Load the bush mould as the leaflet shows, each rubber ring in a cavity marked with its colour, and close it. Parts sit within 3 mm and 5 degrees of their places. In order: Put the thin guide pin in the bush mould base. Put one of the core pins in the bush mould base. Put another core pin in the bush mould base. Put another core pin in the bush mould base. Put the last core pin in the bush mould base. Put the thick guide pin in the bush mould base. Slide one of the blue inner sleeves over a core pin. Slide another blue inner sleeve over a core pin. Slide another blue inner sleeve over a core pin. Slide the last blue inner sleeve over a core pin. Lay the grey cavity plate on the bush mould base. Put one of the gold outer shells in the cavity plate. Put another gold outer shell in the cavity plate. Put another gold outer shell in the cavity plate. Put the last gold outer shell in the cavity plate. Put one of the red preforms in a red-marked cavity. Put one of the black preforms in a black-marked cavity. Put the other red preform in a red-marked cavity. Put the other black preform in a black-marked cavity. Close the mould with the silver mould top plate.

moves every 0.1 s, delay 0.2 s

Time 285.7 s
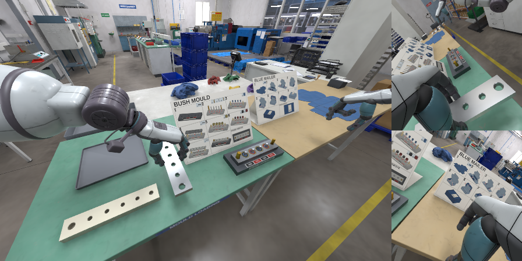C539 R663583369499600500466500594041t521516654i521600655m509554593e644591260 L481591323500600500407500463049t522478653i530409655m506408655e348516286 E505539

L548491490500520499500e542487540
L548491494500520499500e545493540
L547492498500520500500e546497539
L546493502500520500500e546502537
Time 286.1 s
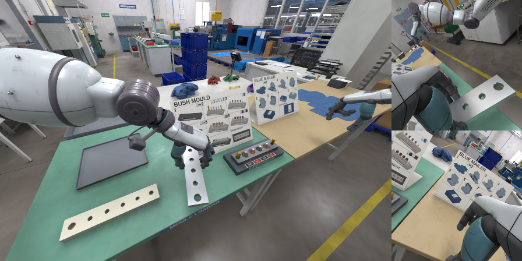C539 R663583369499600500466500594041t521516654i521600655m509554593e644591260 L500588317499600500400499491049t522478653i530409655m506408655e364511302 E505539

L545494507500520500500e547507535
L544495510499520499500e549513533
L543495514500520499500e550517531
L542495517500520499500e550518528
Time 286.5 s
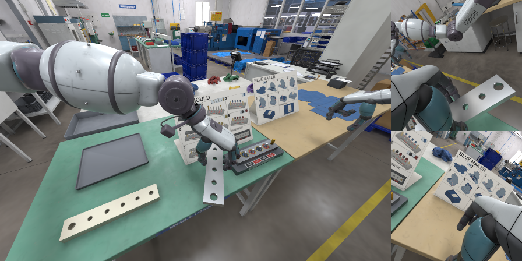C539 R663583369499600500466500594041t521516654i521600655m509554593e644591260 L519587317499600500402499519049t522478653i530409655m506408655e383511317 E505539

L542496520500520500500e552517526
L541499522500520500500e553518523
L541497526501520500500e555518520
L539500528501520500500e557517517
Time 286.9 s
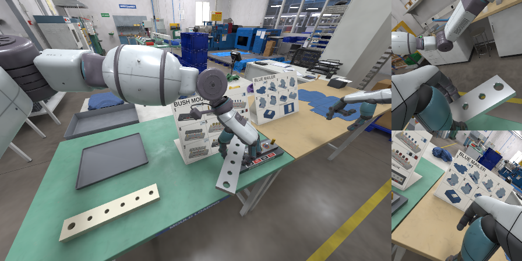C539 R663583369499600499466500594041t521516654i521600655m509554593e644591260 L536587324499600499411500546049t522478653i530409655m506408655e404519329 E505539

L538502531501520500500e559517514
L537503533501520500500e563515511
L537505535501519500500e564514507
L537506537501519500500e567512503
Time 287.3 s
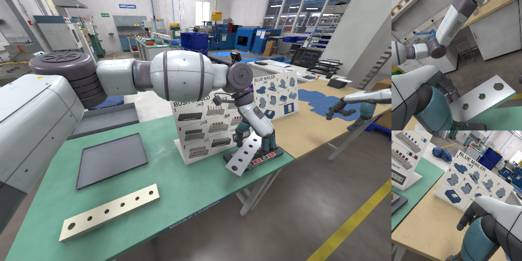C539 R663583369499600500466500594041t521516654i521600655m509554593e644591260 L552589335499600499428500569049t522478653i530409655m506408655e427527336 E505539

L533510536501518500500e568512500
L528515533502517501500t501468492i500521495e563514496
L521516525502512501500e548511494
L512515515502507501500e530509495
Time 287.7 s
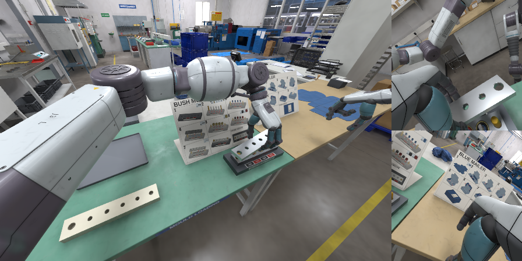C539 R663584369499600499466500594041t521516654i521600655m509554593e644591260 L567593350500600499449501586049t522478653i530409655m506408655e454534338 E505539

L504510507502503500500e514504498
Le504499500
hold
L499495499
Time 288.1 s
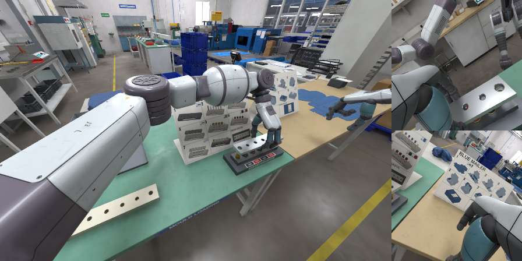C539 R663584369499600500466500594041t521516654i521600655m509554593e644591259 L574601357499600499461500592049t520477653i531409655m506408655e468540335 E505539

hold
L500496499
L500497498500499500500
L500500498499498500500t504468492m499512496
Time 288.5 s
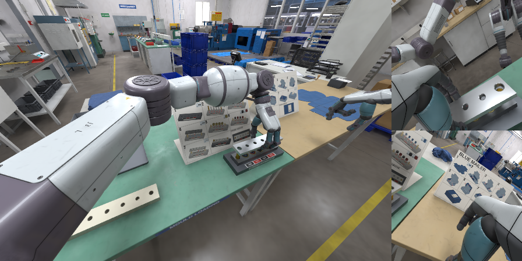C539 R663584369499600500466500594041t521516654i521600655m509554593e644591260 L574602357499600500461500592049t520478653i531409655m506408655e469539336 E505539

L500502498
L500502499
L500502499
L500503499
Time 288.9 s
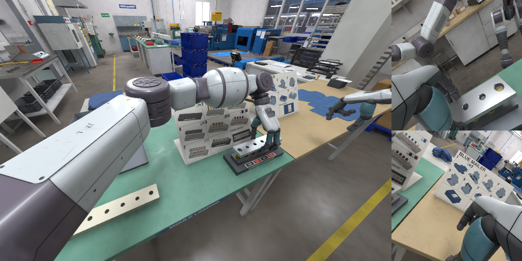C539 R663583369499600500466500594041t521516654i521600655m509554593e644591260 L574603357499600499459501591049t521478653i531409655m505408655e468541336 E505539

L500505499e501503500
L499507499e500503500
L499508499e500504500
L500507499e501504500
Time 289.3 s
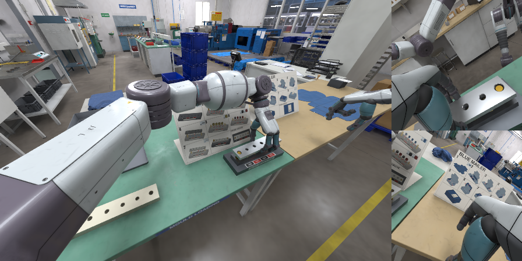C539 R663583369499600500466500594041t521516654i521600655m509554593e644591260 L574606357499600499459500591049t521478653i531409655m505408655e469543336 E505539

L500505499e501503500
L500502499e500502500
L500498500
hold
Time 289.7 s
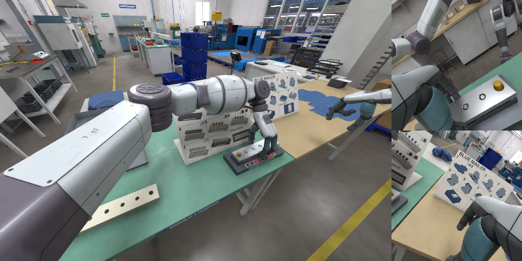C539 R663583369499600500466500594041t521516654i521600655m509554593e644591260 L574611357499600499459501591049t521478653i531409655m505408655e469545335 E505539

hold
L499496499
L499499499t501483497i499511498m500506498
Lt501500500i500501500m500501500
L500498499t500501500i500499500m500499500
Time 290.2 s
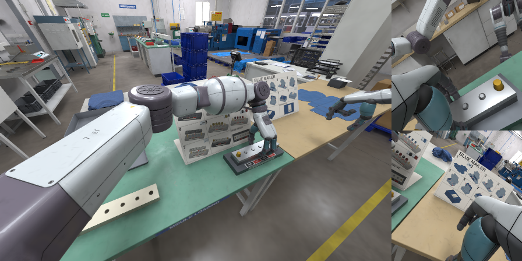C539 R663583369499600500466500594041t521516654i521600655m509554593e644591260 L574612357499600499459500591049t521478653i531409655m505408655e469546335 E505539

L500498500
Lt500499500i500499500m500499500
Lt500500499i500499500m500499500
Lt500504500i500495500m500495500
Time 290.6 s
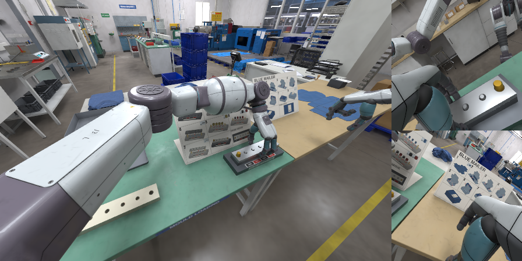C539 R663583369499600500466500594041t521516654i521600655m509554593e644591260 L574612357499600499459500591053t521480653i531407655m505407655e469546336 E505539

Lt500507500i500491500m500491500
Lt500509500i500490499m500490499
L500499500i499492500m501492500
L500497500m501496500
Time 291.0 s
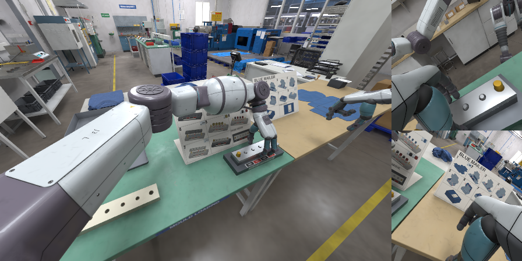C539 R663583369499600500466500594041t521516654i521600655m509554593e644591260 L574612357499600499459500591065t521485653i531400655m505400655e469546336 E505539

L500494500e499493500
L496489497
L490482493
L481477487
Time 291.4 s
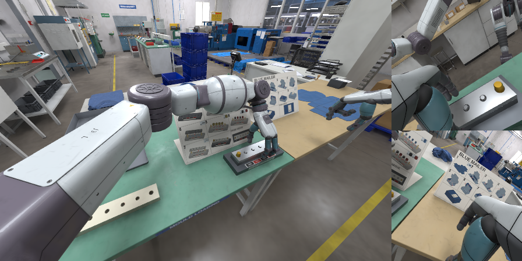C539 R663583369499600500466500594041t521516654i521600655m509554593e644591260 L574610357499600499459500591075t521490653i530394655m506394655e469545336 E505539

L473473481e461483505
L466471477e454481504
L464470475e452482502
L463472474e453483500
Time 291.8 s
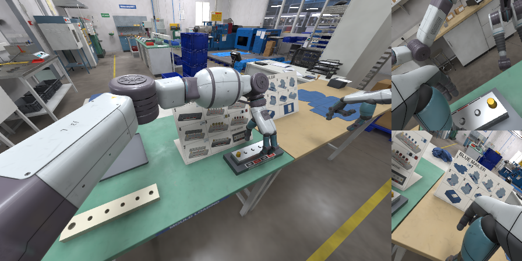C539 R663583369499600500466500594041t521516654i521600655m509554593e644591260 L566601351500600500459500591075t521490653i530394655m506394655e459540337 E505539

L463473473e454484498
L462473473e454486496
L462474473e455487494
L463477474e458488493
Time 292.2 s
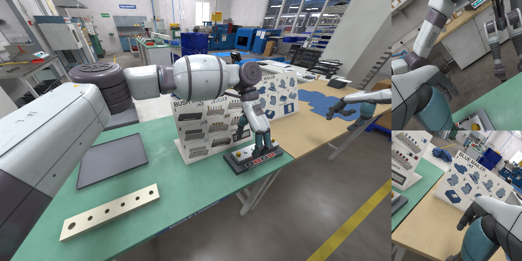C539 R663583369499600500466500594041t521516654i521600655m509554593e644591260 L551589341500600501459499591075t521490653i530394655m506394655e440532338 E505539

L466481476e465489493
L472488480e472495494
L480493486e479497495
L488498492e488499497
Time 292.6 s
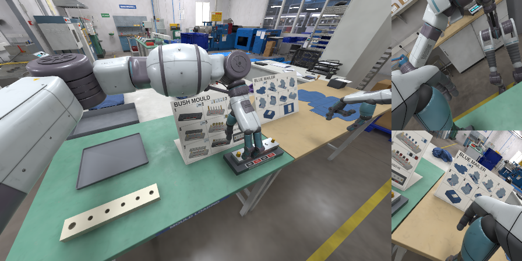C539 R663583369499600500466500594041t521516654i521600655m509554593e644591260 L538582332500600500459500591075t521490653i530394655m506394655e423527336 E505539

L495500497
hold
L500501500
hold
